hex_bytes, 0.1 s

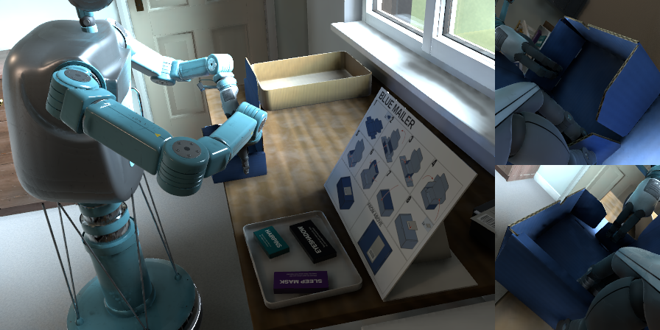R -75 672 1145, 0 100 1, -16 -1 99, 25, tips 16 32 125, 22 72 127, 4 72 127. L -99 665 1372, 20 98 2, -14 1 99, 0, tips 16 -37 124, 21 -48 125, 6 -50 125. Base. Camera 1457, -5 50 86, 99 10 0

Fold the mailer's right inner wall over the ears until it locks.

800800800800800800E9980683F7F1800800800800800800800800800800800800FF08008008008008008008008157F1800800800
